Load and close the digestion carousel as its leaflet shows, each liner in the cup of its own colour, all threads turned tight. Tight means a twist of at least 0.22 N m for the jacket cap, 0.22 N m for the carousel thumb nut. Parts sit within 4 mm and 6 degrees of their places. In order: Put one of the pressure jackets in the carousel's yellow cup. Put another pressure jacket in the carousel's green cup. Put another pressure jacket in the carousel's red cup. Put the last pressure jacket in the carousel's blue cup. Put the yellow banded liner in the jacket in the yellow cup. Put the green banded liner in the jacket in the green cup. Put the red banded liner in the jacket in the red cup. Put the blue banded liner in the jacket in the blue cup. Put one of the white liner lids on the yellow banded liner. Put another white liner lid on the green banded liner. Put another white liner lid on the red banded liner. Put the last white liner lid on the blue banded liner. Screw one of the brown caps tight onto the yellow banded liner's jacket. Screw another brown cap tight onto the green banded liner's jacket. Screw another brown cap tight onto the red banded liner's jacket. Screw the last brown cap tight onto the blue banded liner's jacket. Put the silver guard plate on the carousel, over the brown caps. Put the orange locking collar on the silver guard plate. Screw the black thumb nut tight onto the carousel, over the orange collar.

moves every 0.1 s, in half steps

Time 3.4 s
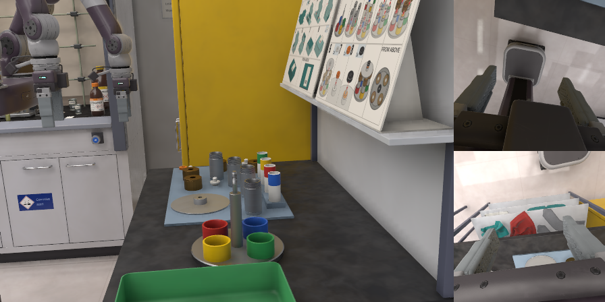C513 R388544549500600500489500599094e358425563 L415556632501600500510500401094e376443647

R499498502 L499498502
R499492502 L499494502
R496482501e500484500 L498482501e500484500
R496472501e502474499 L496472501e500472500
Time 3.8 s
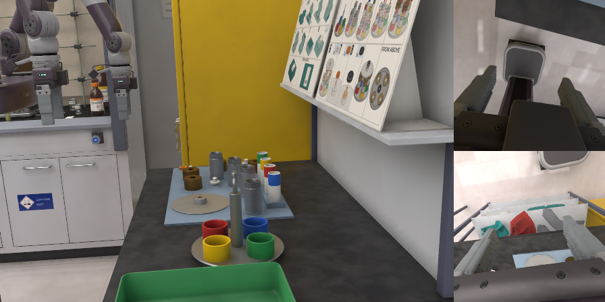C513 R388541549500600500489500599094e358423563 L416554631501600500510500401094e376442647

R498474501e506474498 L496474501e502474499
R499488502
hold
L499498502
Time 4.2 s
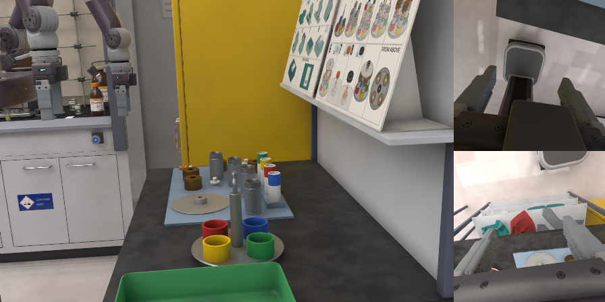C513 R388539549500600500489500599094e359420562 L415552631501600500510500401094e376438647

hold
hold
hold
B500498504
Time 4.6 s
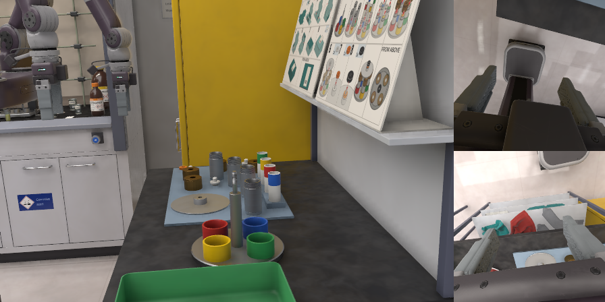C513 R388539549500600500489500599094e358420563 L415551632501600500510500401094e376438647

B500494512
B500489521
B501485529
B501481537
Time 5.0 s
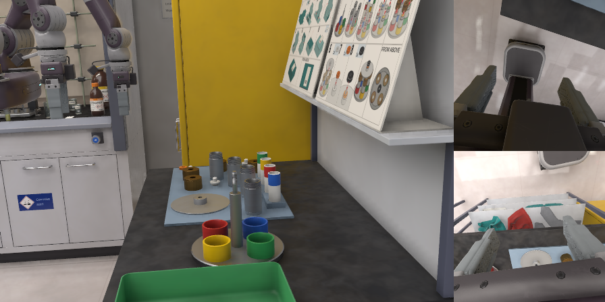C513 R393539550500600500482500598094e362420561 L415551634501600500517500402094e375438647

B501477546
B501474553
B502471559
B502468565
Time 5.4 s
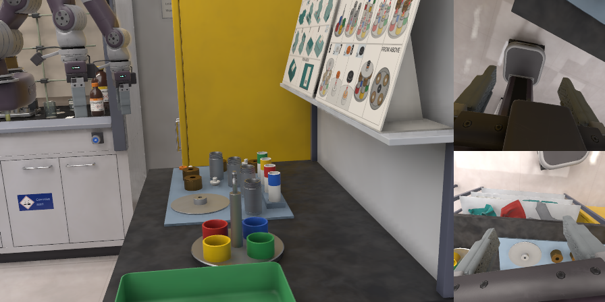C513 R406539553500600500466500594094e373420559 L413551639501600500534500406094e372438646

B503465570
B503463574
B503461578
B503460580
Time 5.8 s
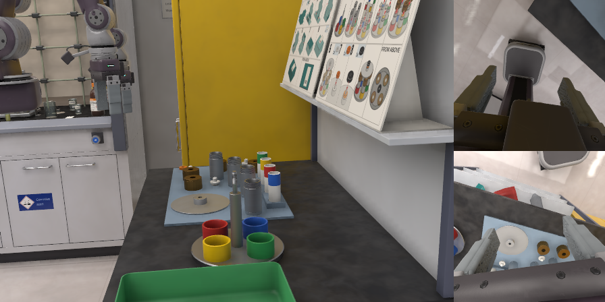C513 R423539559500600500446500584094e389420558 L410551646501600500554500416094e369438643

B504459582
B504459583
B503459582
R497498501 B503459581
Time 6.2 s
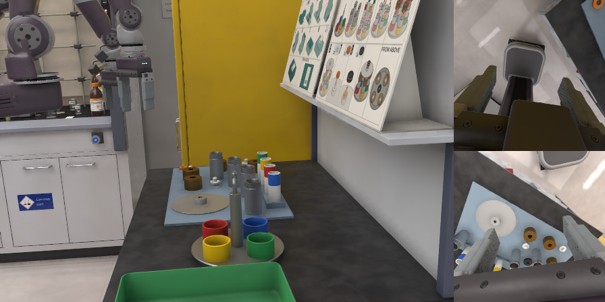C513 R439539571500600500427500568094e406420562 L405551652501600500573500432094e366438639

B503461579
B503463576
B503464572
B503466567
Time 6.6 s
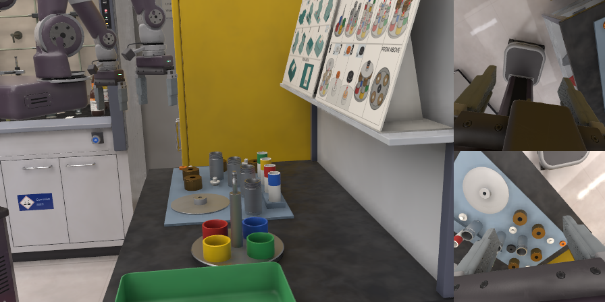C513 R450539585500600500413500550094e420420569 L400551656501600500587500450094e364438635

B502470561
B501473554
B501476548
B501480541
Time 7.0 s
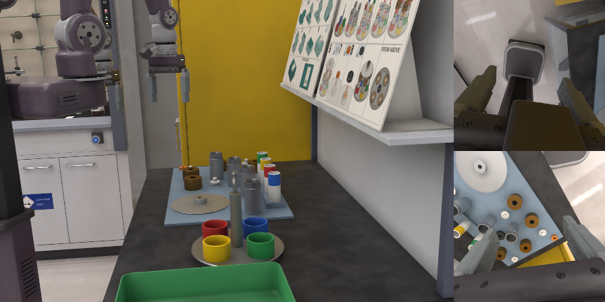C513 R456539596500600500406500535094e430420576 L395551659500600500593500464094e363438631

B501484532
B501488523
B500492515
B500497507
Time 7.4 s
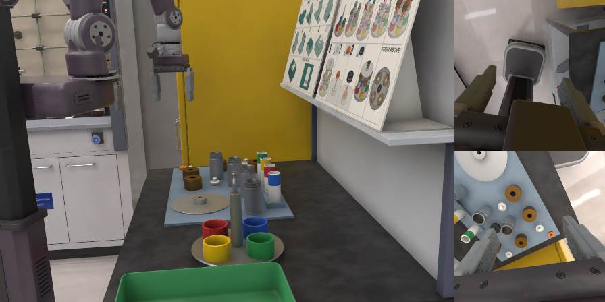C513 R458539601500600500404500529094e434420580 L393552660500600500595500470094e363438630

hold
hold
hold
hold
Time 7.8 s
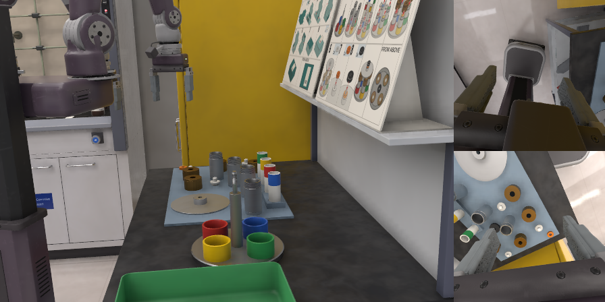C513 R458539601500600500404500529094e434420580 L393551660500600500595500470094e363438630

hold
hold
hold
hold
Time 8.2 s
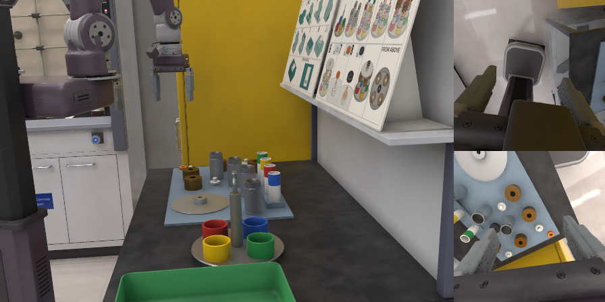C513 R458539601500600500404500530094e434420580 L393551659500600501595500470094e363438630

E499500
E486501
E461502
E427503
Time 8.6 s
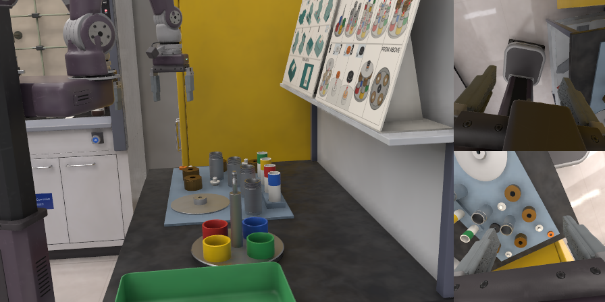C513 R458539601500600500404500529094e434420580 L393551660500600500595500470094e363438630

E395505
E371506
E358507
E357507
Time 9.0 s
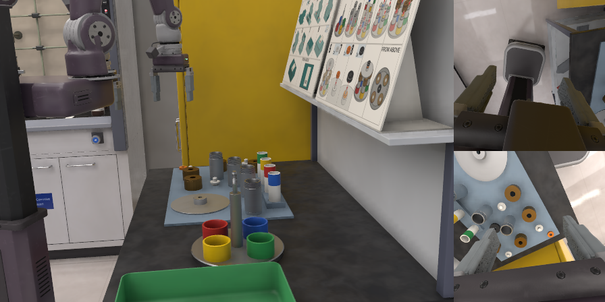C513 R458539601500600500404500529094e434420580 L393551659500600501595500470094e363438630

E368507
E392505
E425504
hold
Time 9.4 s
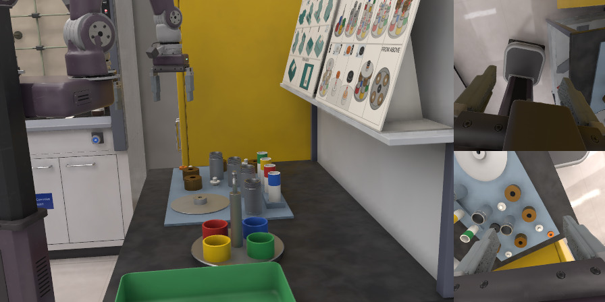C513 R458539601500600500404500529094e434420580 L393551660500600500595500470094e363438630

hold
hold
hold
hold
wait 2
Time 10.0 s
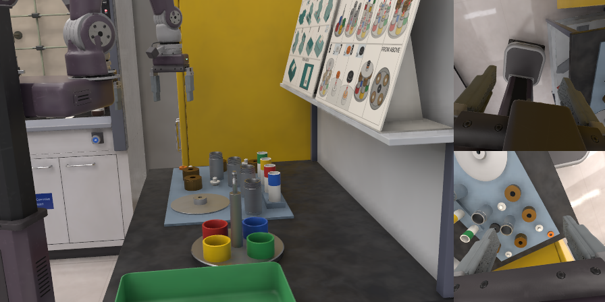C513 R458539601500600500404500529094e434420580 L393551660500600500595500470094e363438630

R512506481500500500470
R528516459
R543526442500498500500
R552532429
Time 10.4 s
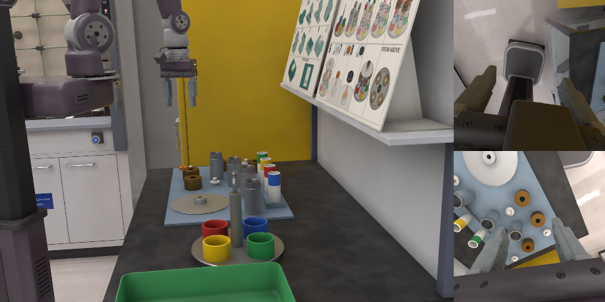C513 R465543592500600501404499529064e440422578 L393551660501600500595500470094e363438630

R557534424500498498500
R559534424500498498500
R557534422498496498500
R557534422
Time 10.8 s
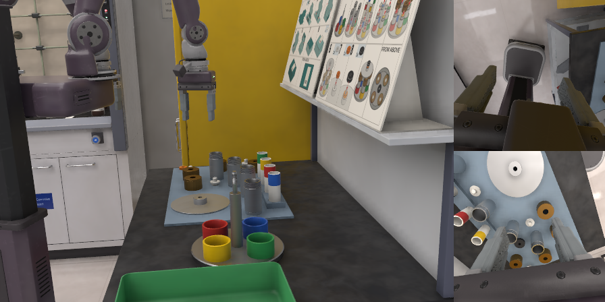C513 R479551577499600501404499527064e453428571 L393551659500600500595500470094e363438630

R557534422
R557534422498498498500
R557534422
R559534422500498498500
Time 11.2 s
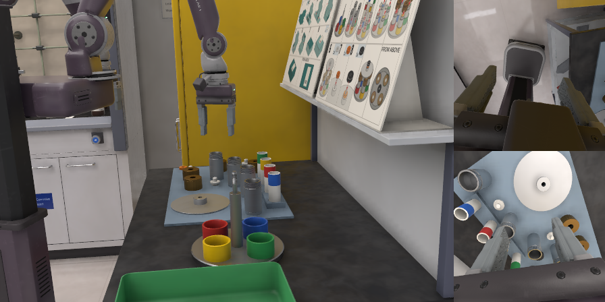C513 R492559560499600501403499526064e464436561 L393551659500600501595500470094e363438630

R559534422
R559534422498498498500
R559534424498496498500
R556532427
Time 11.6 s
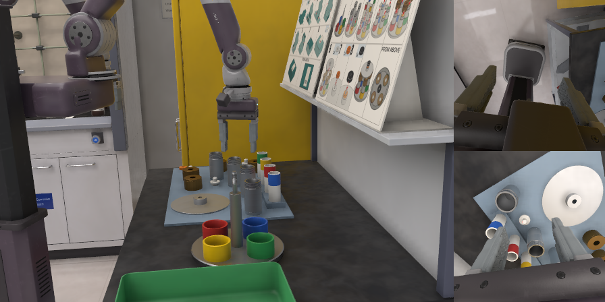C513 R505567544499600501403499524064e473446550 L393551659500600501595500470094e363438630

R546528439
R533520454
R517510474497498497500
hold
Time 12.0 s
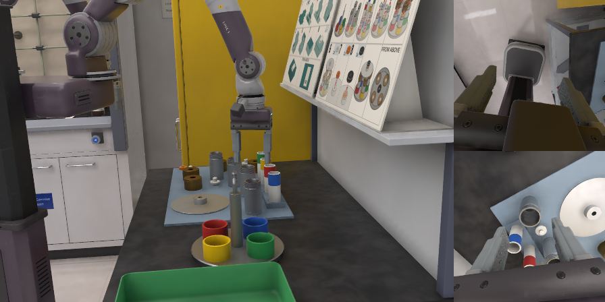C513 R512570536500600501403500523064e477453544 L393551659500600501595500470094e363438630

hold
R496496501500500500500
R498498498
hold
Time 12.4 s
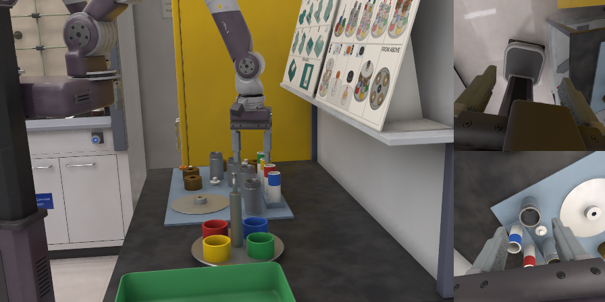C513 R511570536500600500403500523064e477453544 L393551659500600501595500470094e363438630

hold
hold
R496496501
hold
R496496499
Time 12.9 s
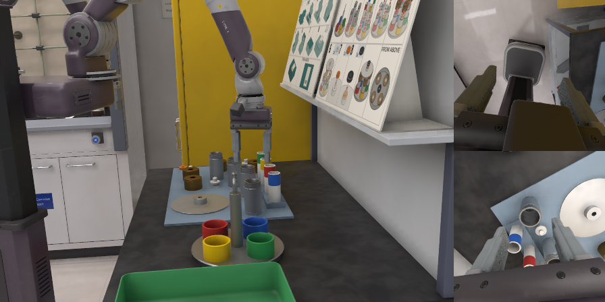C513 R511570536500600500403500523064e477453544 L393551659500600501595500470094e363438630

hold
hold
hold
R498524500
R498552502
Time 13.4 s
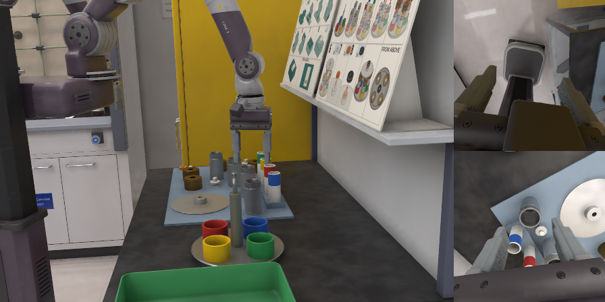C513 R511572536500600500403500523064e478455544 L393551659500600501595500470094e363438630

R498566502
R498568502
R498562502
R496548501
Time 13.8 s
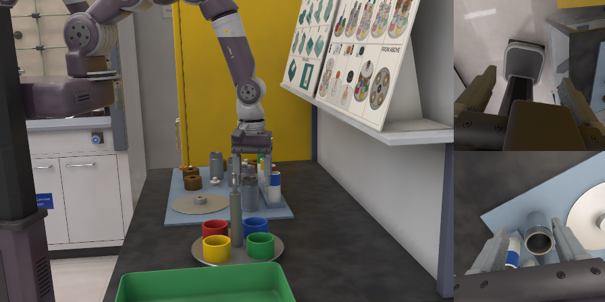C513 R511587537499600500403499523064e482467543 L393551659500600501595500470094e363438630

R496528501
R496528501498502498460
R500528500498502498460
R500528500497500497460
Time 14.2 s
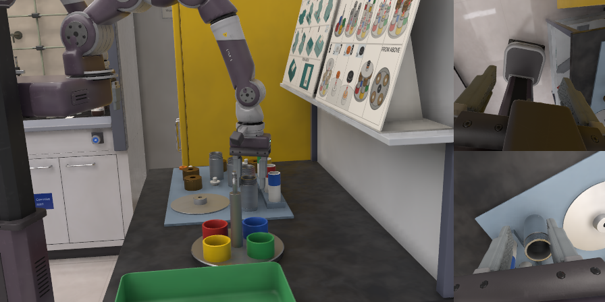C513 R509586537496600502403496523035e483468543 L392551659501600501595499470094e363438630

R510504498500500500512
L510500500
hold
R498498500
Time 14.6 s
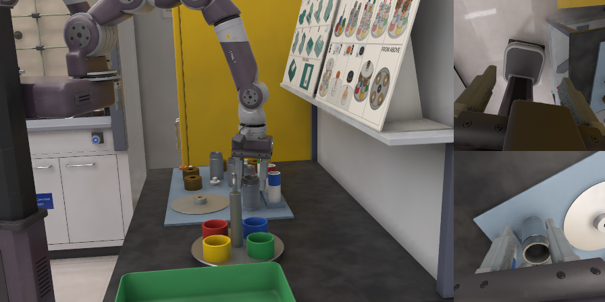C513 R511588537495600503403494522048e483468543 L394552659500600501595500470094e363438630

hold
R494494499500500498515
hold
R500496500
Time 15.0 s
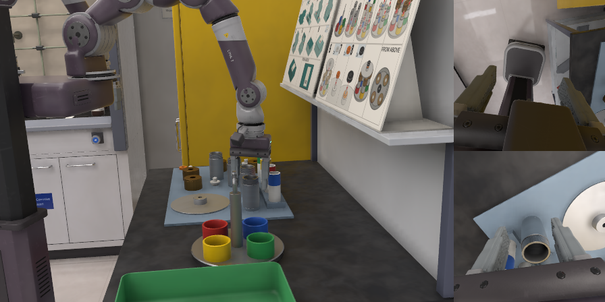C513 R510587537496600502403496522062e483468543 L393551660501600501595500470094e363438630

R500476500
R497454505500504498500
R496446519497514497500
R495450534495524495500
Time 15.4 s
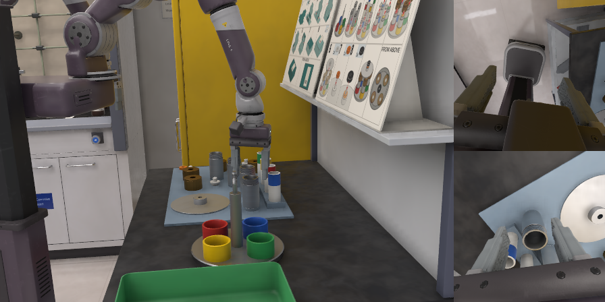C513 R510580539498600502404497527062e480460545 L393552659500600501595500470094e363438630

R495468536497524495500
R498484527499518496500
R499494513500510498500
hold
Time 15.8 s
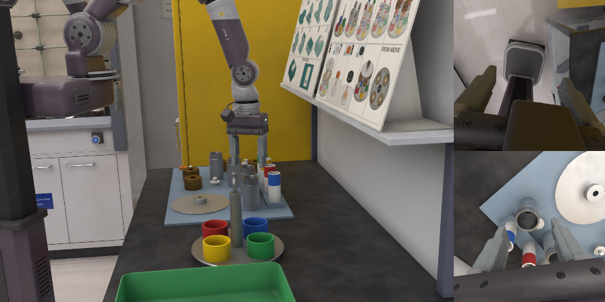C513 R510575545501600499408501540062e479456550 L393552660500600500595500470094e363438630

hold
hold
hold
hold
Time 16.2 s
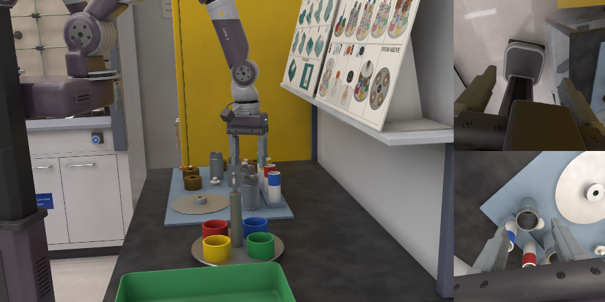C513 R510575545501600500408501540062e479455550 L393552659500600501595500470094e363438630

R500518498
R503538495500500502500
R501548496
R500548498
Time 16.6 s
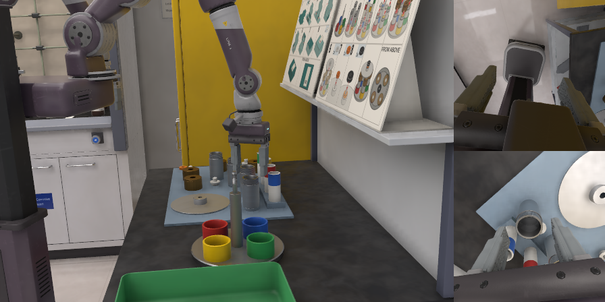C513 R510582544500600500408500540062e481462549 L393552659500600501595500470094e363438630

R498546498
R498536498
R498520498
hold
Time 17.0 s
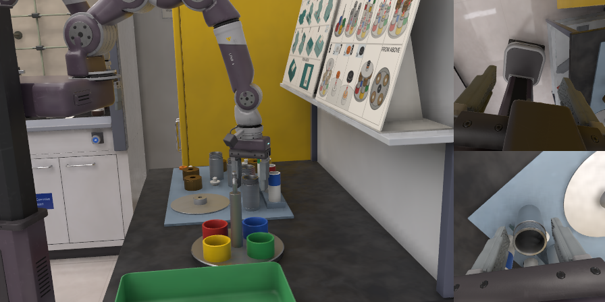C513 R511590544500600500408500540062e484469548 L393552660500600501595500470094e363438630

hold
R498496500500500498460
R498498500500500500460
R498498498500500500460
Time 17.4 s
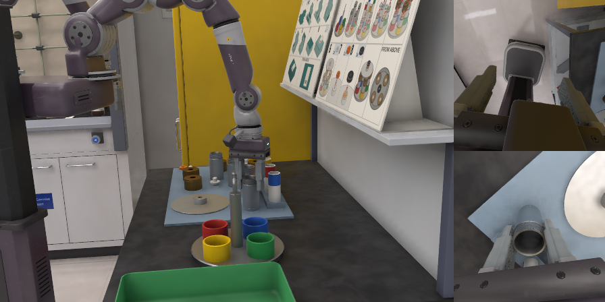C513 R511590544500600500408500540042e484469549 L393552659500600501595500470094e363438630

R498498498500500500490
R498498498500500500490
R498498498500500500490
hold
hold
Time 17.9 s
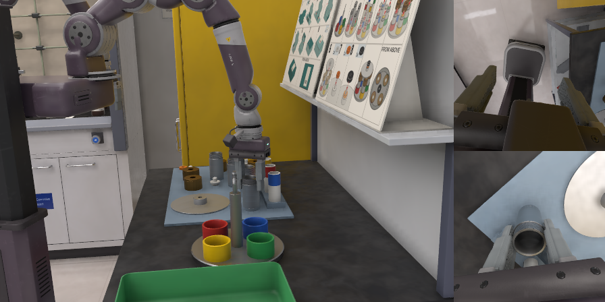C513 R510590544500600500408500540042e484469548 L393552659500600501595500470094e363438630

hold
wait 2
R497470497
R496440489500498500500
R488420464500494500500
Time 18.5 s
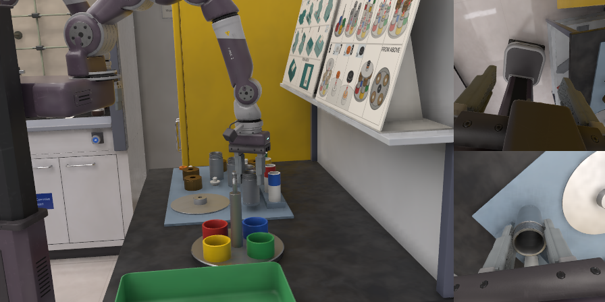C513 R510585543500600500408501540042e482464548 L393552660500600500595500470094e363438630

R477414440500490500500
R473416422500486500500 L495498497
R474422416500486500500
R474424416500486500500
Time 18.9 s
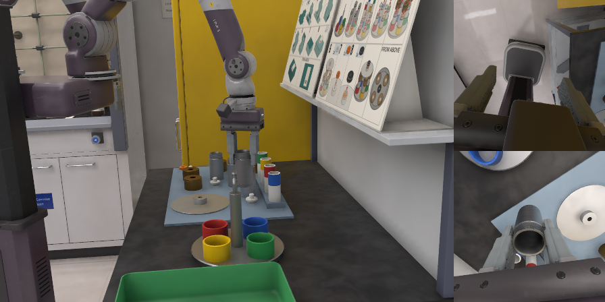C513 R505568528501600500405501531042e473450539 L393552659500600500595500470094e363438630

R474424416500484500500
R473424414498484500500
R473426414498484500500
R473428412500484500500
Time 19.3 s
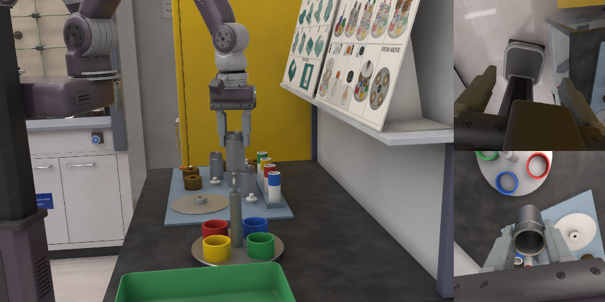C513 R500553510500600500402500519042e463441531 L393552659500600500595500470094e363438630

R473434410500484500500
R471456402498484500500
R467478395498482500500
R466496391500480500500
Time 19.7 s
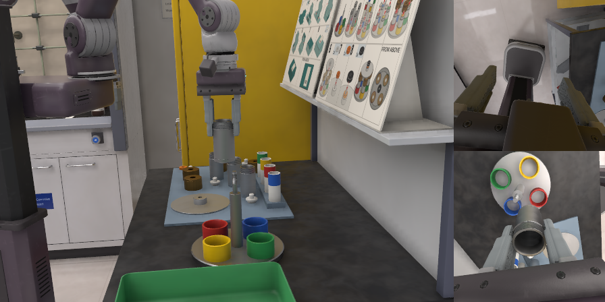C513 R494544489500600500400500507042e456439522 L393552659500600500595500470094e363438630

R468510396500482498500
R477548429498488498500
R486586464498494498500
R494604489498496500500
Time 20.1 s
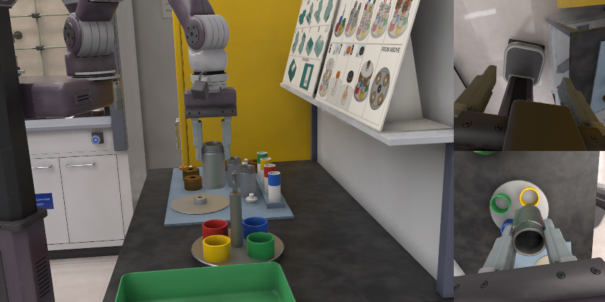C513 R489555473500600500400500497042e456449511 L393551659501600501595500470094e363438630

R498604498
R498586500
R496564501
R496532501
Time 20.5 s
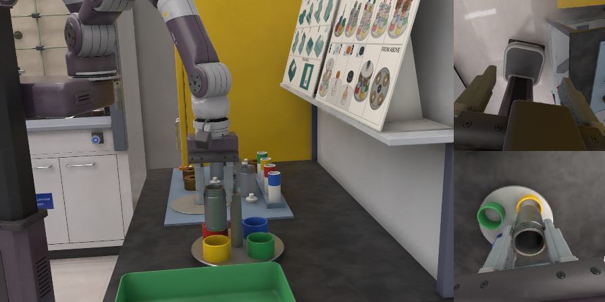C513 R489573473500600500400500496042e460463506 L393551659500600501595500470094e363438630

hold
hold
hold
hold
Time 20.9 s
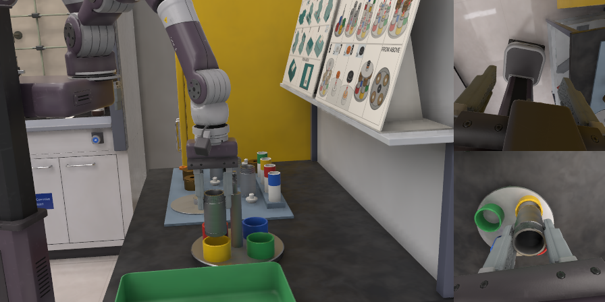C513 R489576473500600500400500497042e460465505 L393551659500600501595500470094e363438630

hold
R500508500
R500520502
R498522502
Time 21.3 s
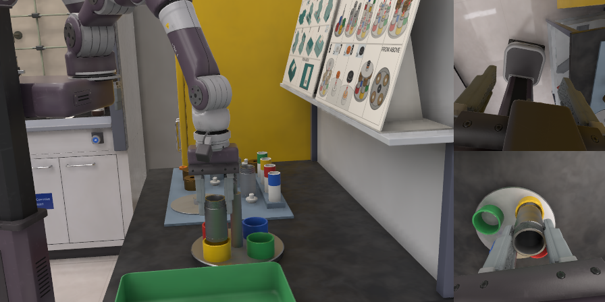C513 R489579473500600500400500497042e461467505 L393551659500600501595500470094e363438630

R498518500
R497528503
R498536502
R500532502
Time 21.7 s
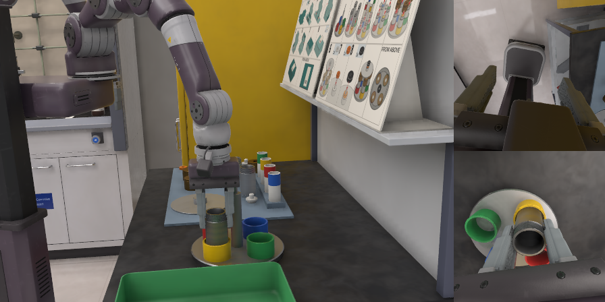C513 R489586473500600500400500497042e462473504 L393551659500600501595500470094e363438630

R498520500
R498506500
hold
hold
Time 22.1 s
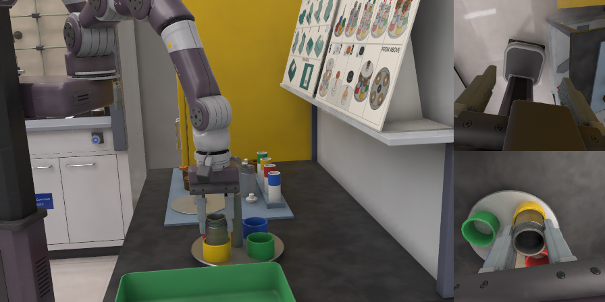C513 R489588473500600499400500496042e462475503 L393552659501600501595500470094e363438630

hold
R500496500500500500500
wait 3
R498496500
hold
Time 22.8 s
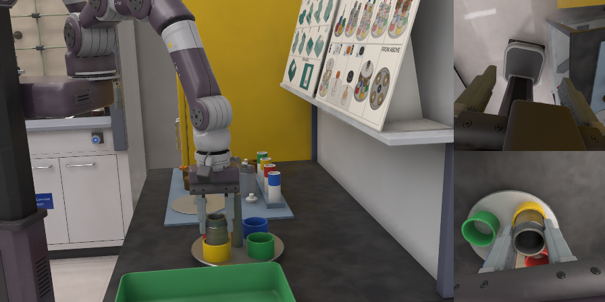C513 R489588473500600500400500496042e462475503 L393551659500600501595500470094e363438630

hold
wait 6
R498498500500500500514
hold
hold
